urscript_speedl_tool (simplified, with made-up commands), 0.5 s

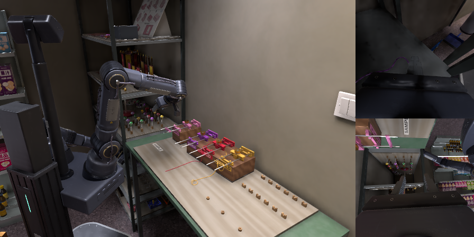R -108 440 1238, -49 62 61, -78 1 -63, 50. L -331 992 1564, 81 56 -18, -21 0 -98, 0. Base. Camera 1522, -1 37 93, 100 2 0

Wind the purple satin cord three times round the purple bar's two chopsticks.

right: speedl(in_tool([0.000, 0.001, 0.000, 0.00, 0.00, 0.00]), a=5)
right: rq_move(140)
left: speedl(in_tool([-0.074, 0.075, -0.139, 0.00, 0.00, 0.00]), a=5)
left: rq_move(255)
set_base([0.000, 0.000, 0.000])
